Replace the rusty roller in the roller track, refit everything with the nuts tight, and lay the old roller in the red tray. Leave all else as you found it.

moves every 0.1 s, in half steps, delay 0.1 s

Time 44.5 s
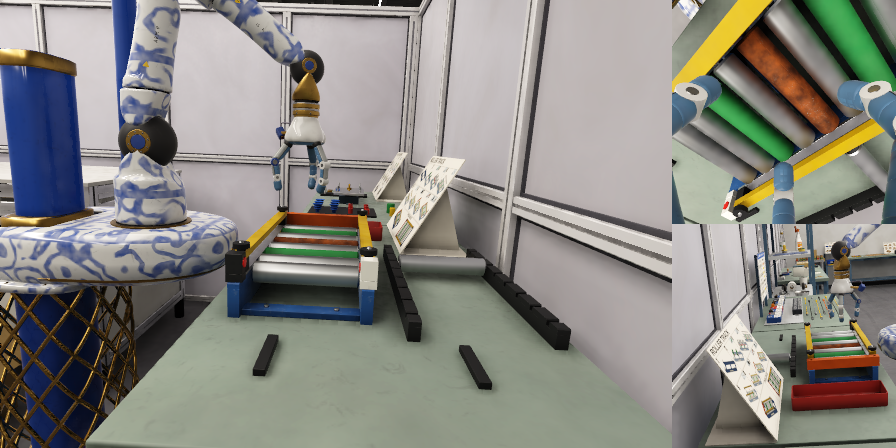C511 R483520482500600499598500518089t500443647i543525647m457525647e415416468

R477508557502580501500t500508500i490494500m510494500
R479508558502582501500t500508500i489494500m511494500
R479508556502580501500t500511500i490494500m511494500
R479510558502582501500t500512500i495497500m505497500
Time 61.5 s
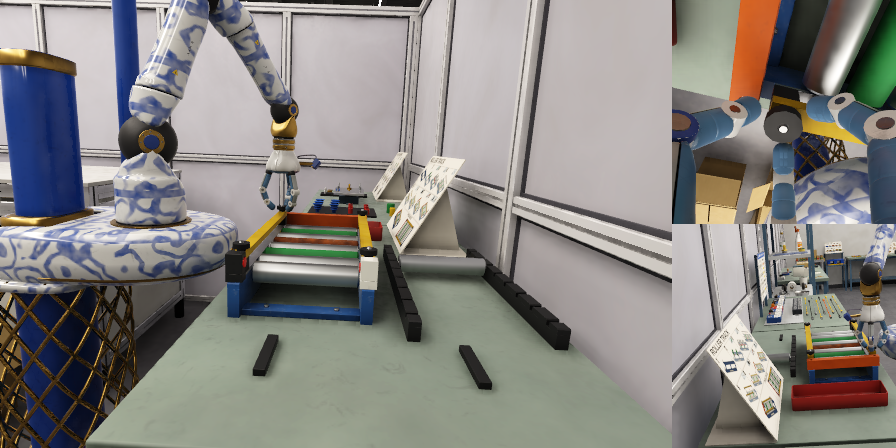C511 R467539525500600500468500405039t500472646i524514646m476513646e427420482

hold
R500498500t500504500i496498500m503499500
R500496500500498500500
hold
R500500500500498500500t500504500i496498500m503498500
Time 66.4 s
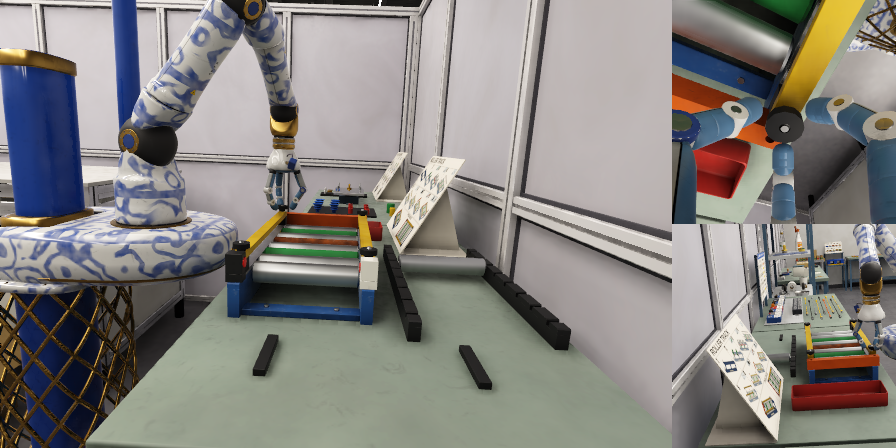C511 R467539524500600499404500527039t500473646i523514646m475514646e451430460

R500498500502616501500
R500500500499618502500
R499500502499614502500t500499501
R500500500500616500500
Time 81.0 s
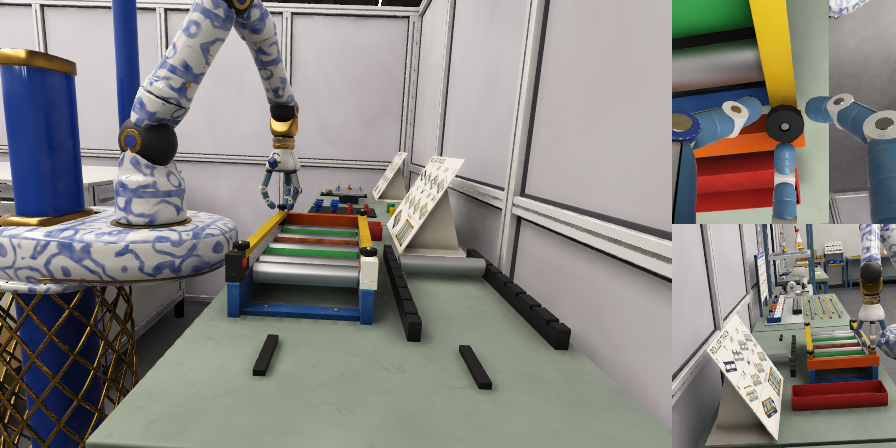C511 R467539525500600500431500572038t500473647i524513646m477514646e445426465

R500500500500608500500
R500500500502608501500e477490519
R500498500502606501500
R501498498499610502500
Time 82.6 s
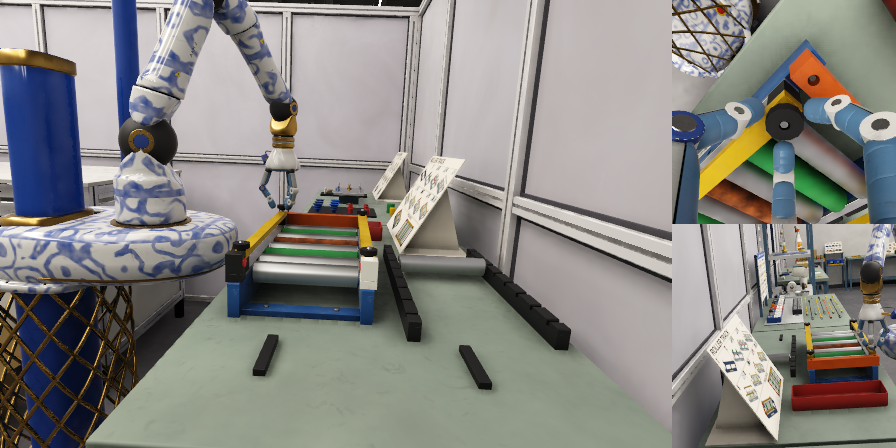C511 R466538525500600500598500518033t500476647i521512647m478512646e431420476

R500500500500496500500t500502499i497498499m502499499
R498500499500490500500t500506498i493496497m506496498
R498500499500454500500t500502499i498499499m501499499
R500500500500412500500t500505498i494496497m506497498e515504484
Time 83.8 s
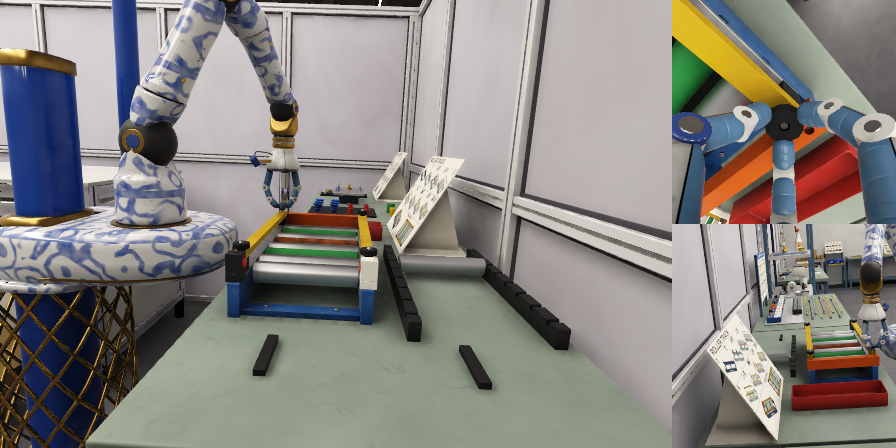C511 R466538525500600500468500595023t500481646i517510646m482510646e440423468

R498498499500394500500
R500500500500392500500e541524467
R500500500500392500500
R500500500501392498500
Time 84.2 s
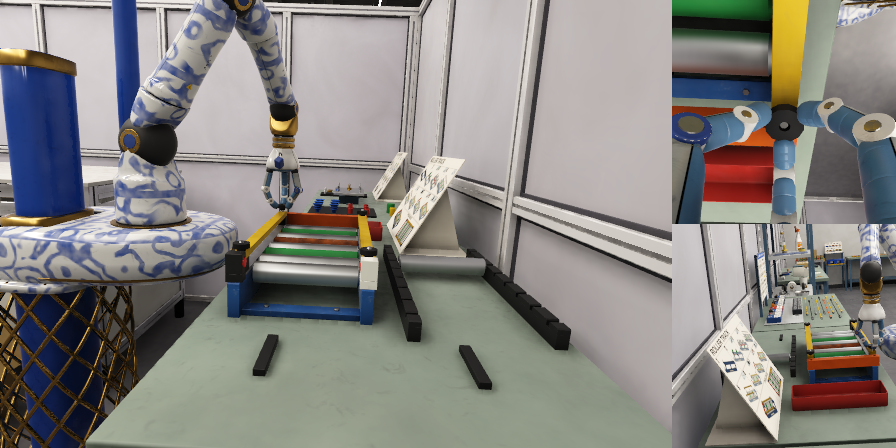C511 R466538525500600500408500540023t500481646i517510646m483510646e447427462

R498498499501392498500
R498498499499392497500
R501498498499392497500
R500498500500400500500
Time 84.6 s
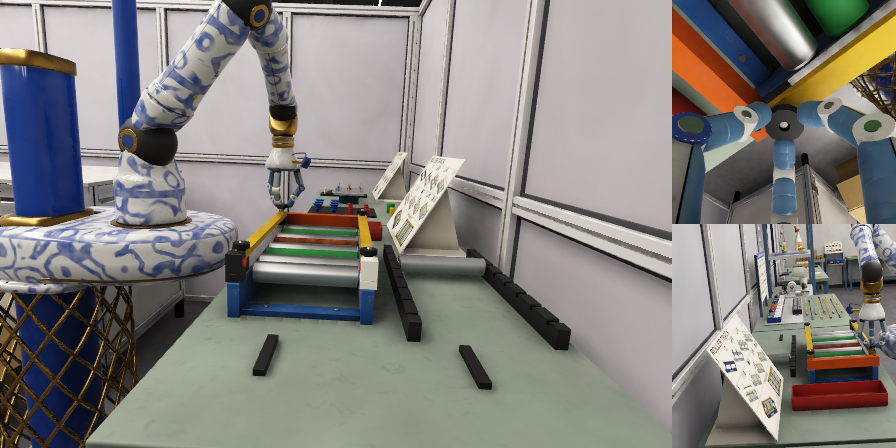C511 R466538525501600500408500460023t500481646i517510646m483510646e456434455

R500498500500438500500
hold
R500500500500498500500
R501500498500500500500
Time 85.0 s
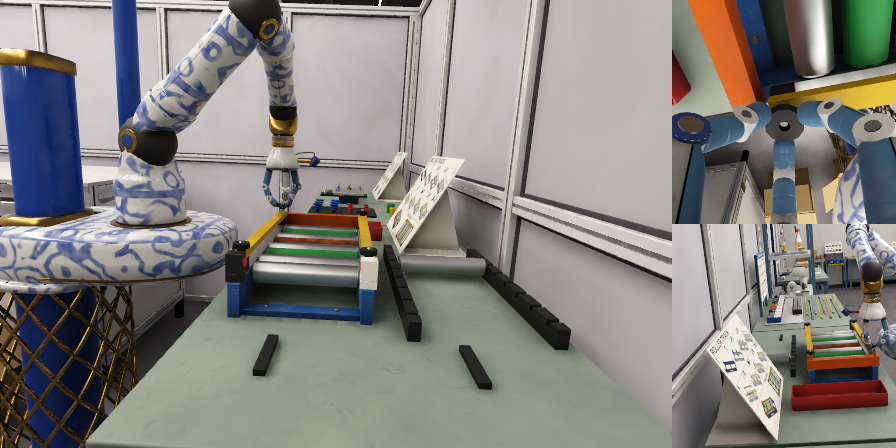C511 R466538525500600500430500429023t500481646i517510646m483510646e461439452

hold
R500498500
R500490500
R500480500e497500490
R500474500
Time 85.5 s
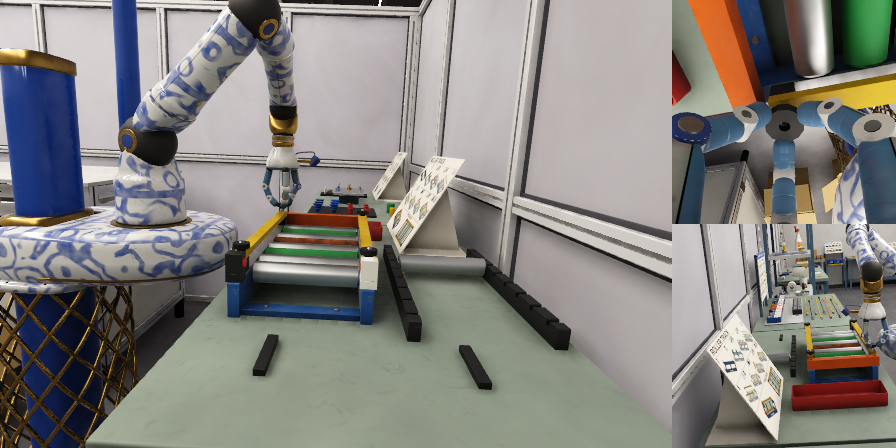C511 R466537525500600500430500429023t500481646i517510646m483510646e461439452

R503470497500502500500
R513462488500514500500
R528458474499530502500
R555472455499554502500i488494495m511494495
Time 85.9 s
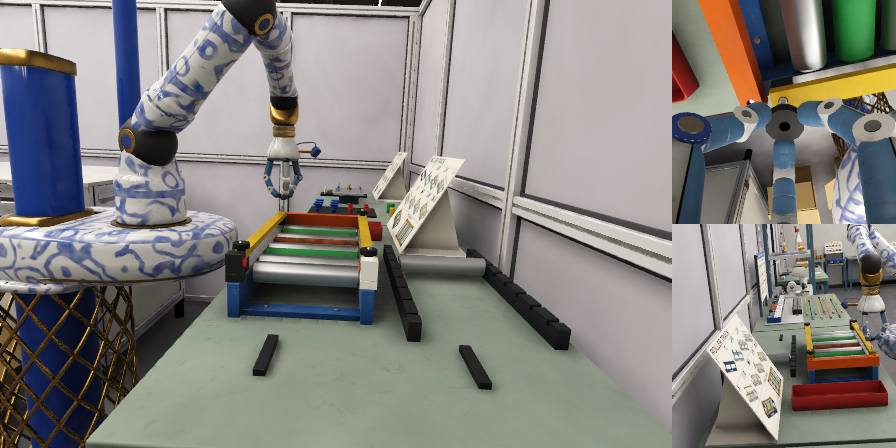C511 R468530524501600500427500432023t500481646i517510646m483510646e458438448

R574492439500572500500
R583498432500582500500
R583500432500584500500
R585500433498584499500t500508497i488493494m511495495
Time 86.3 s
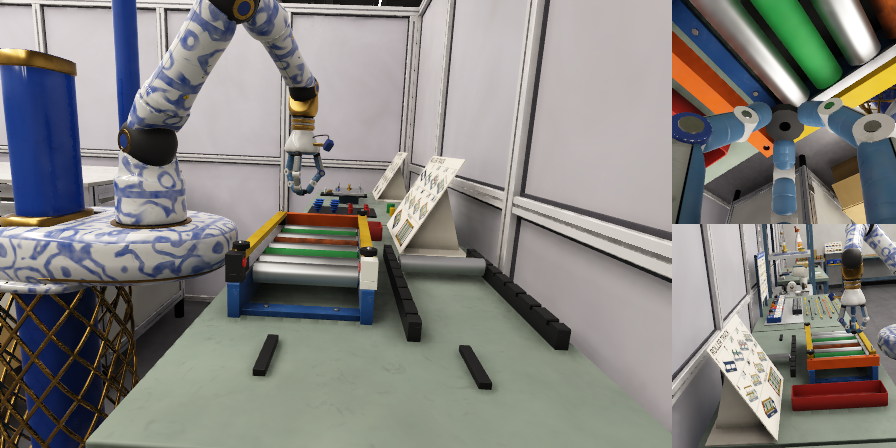C511 R482526512500600500403500476024t500481646i517510646m483510646e452435442

R584500430498584499500
R584500430498582499500t500507497m510495495
R584500430500584500500i489494495
R585500433500584500500m509495496
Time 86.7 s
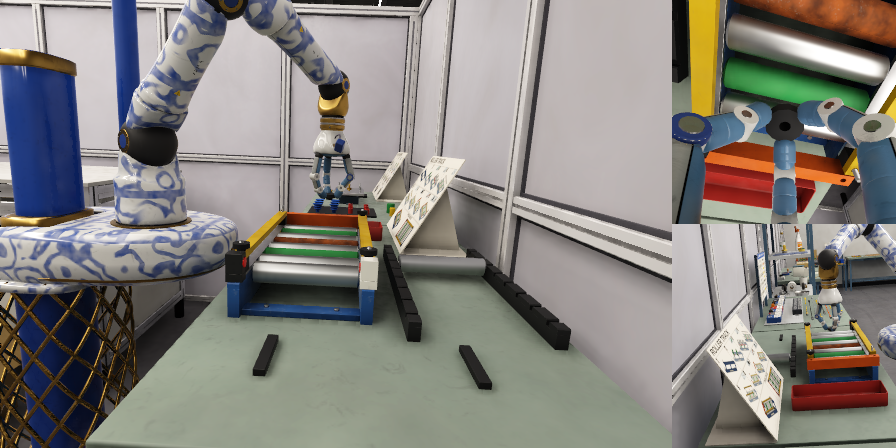C511 R501526496499600500408499539024t500481646i517510646m483510646e450434440

R583500432498582499500i490495495e520516499
R583500432498584499500e526520500
R583502432498584499500i489494495m509496496e530522501
R586502431498584499500e533528505
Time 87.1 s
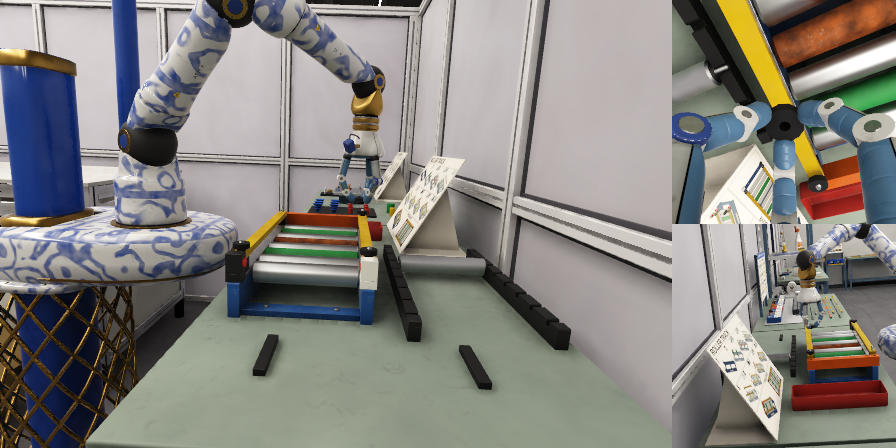C511 R519526481499600501450499587024t500481646i517510646m483510646e455438440

R585500433499584497500e536532506
R583500432499584497500
R584502430498584499500
R583512434498580499500
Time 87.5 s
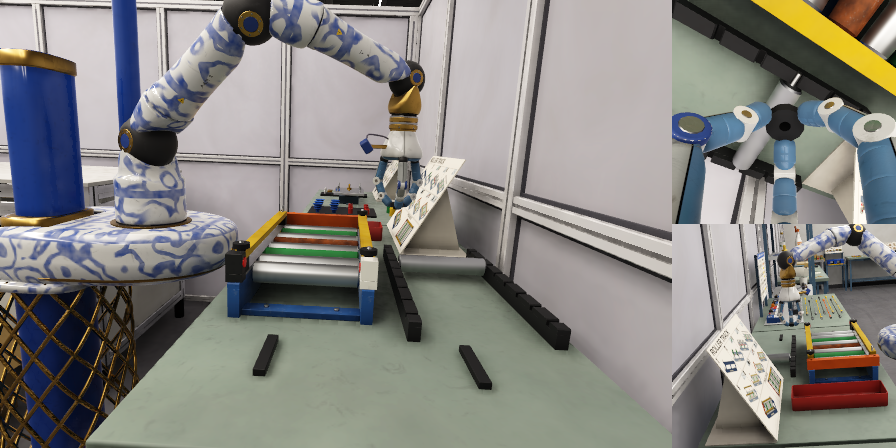C511 R537526466499600501512499599024t500481646i518510646m483511646e463445440

R575524442498572499500
R554546457499554497500
R534568475499534497500
R517576490499516497500
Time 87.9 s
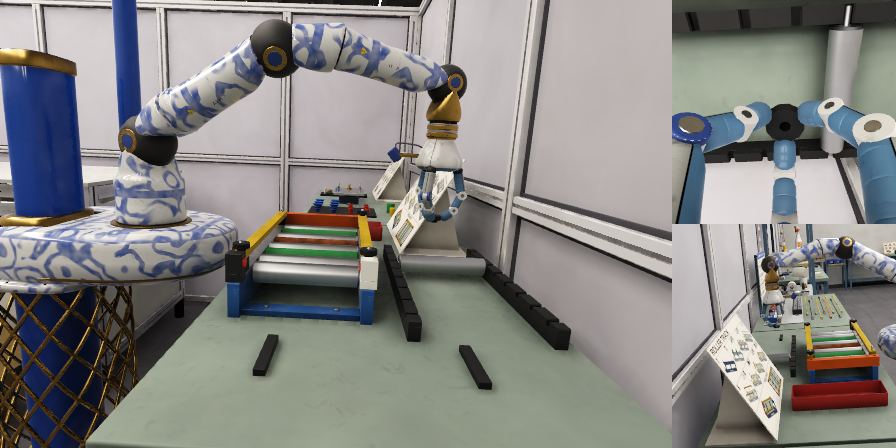C511 R553532453499600501561500579024t500481646i518510646m483511646e473458443

R506578500
R499578502500500500500
R499574502
R499568502e510530491
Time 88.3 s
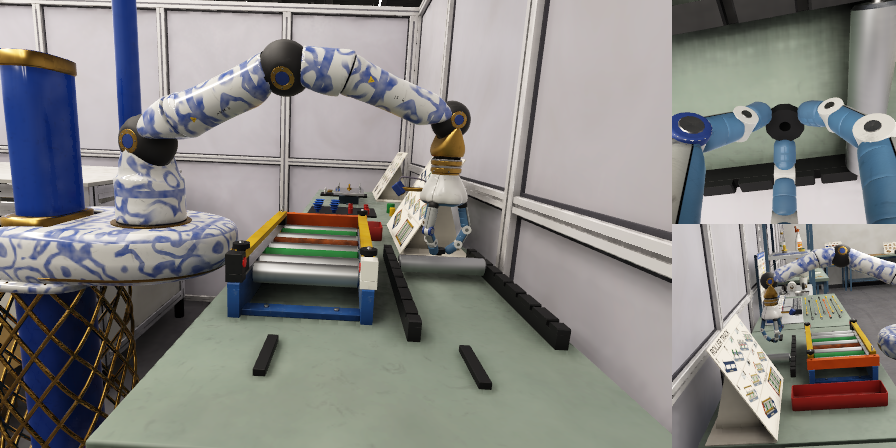C511 R555549451499600500567500575024t500481646i518510646m483511646e477465442

R500556500e506526491
R500530500e503514497
R500508500e500502500
Re498498499
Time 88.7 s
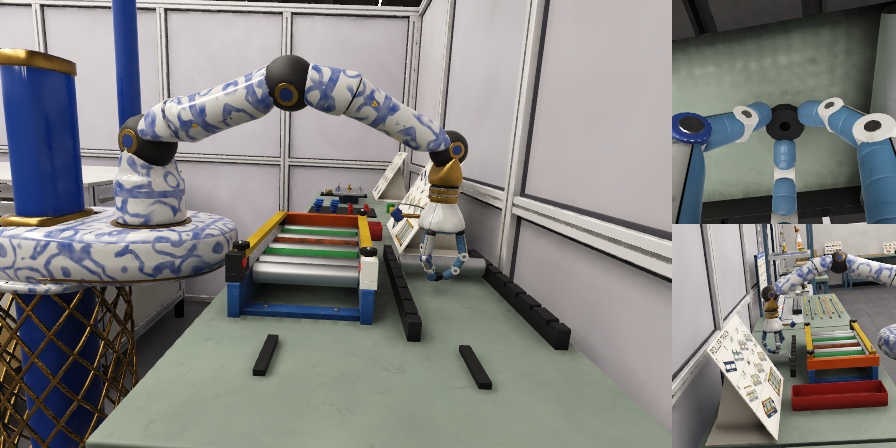C511 R555560452499600500567500575024t500481646i518510646m483511646e479471441

hold
hold
hold
R497506501
R497514501
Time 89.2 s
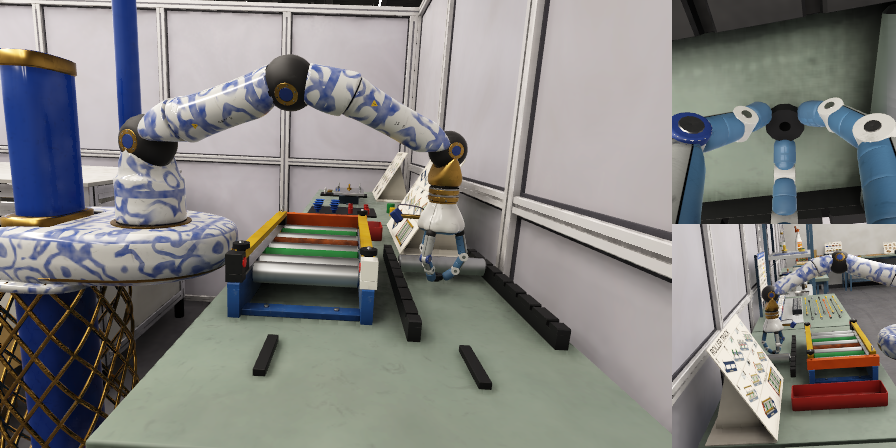C511 R555561452500600500566500575024t500481646i518510646m483511646e479471441

R498516499
R497516501
R497516501
R497514501
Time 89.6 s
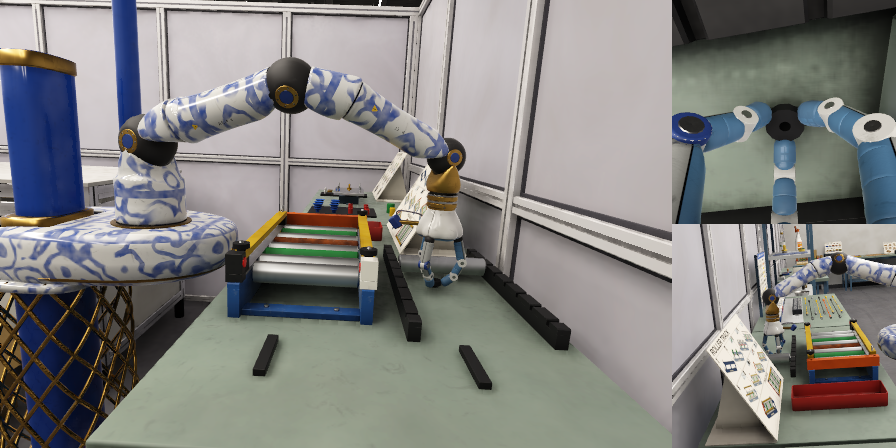C511 R555564452499600500566500575024t500481646i518510646m483511646e480472441

R498508499
Ri488494495m510494496
Ri487493494m511494495
Rt501507497
Rt500506498i490495495m509495496
Rt500502500i497498499m503498499
Rt500499500i501500500m499500500
Rt500499500i501501500m499501500
R500504500500498500500t500498500i502501500m498501500
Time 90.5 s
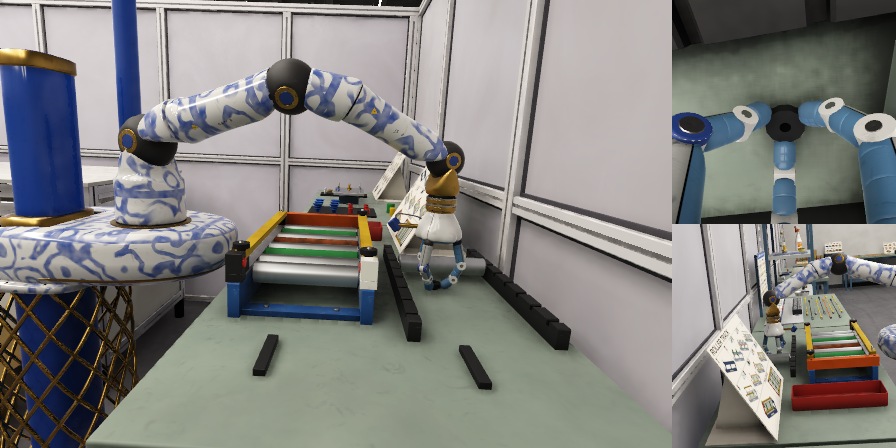C511 R554565452500600500566500575025t500480646i518511646m482511646e480473441

Rt500497500i502501500m498501500
R500496500t500494500i505503500m496503500
R500484500t500493500
R500468500t500495500
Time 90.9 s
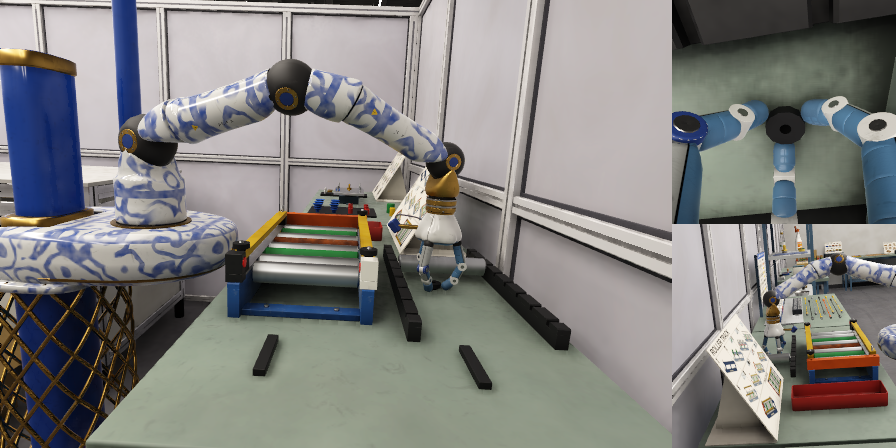C511 R554566452500600500566500575031t500477646i520512646m479512646e480473441

R498444499m498500500
R498424499m499500501
R500406500t500500501m499500501
R499396502500502500500
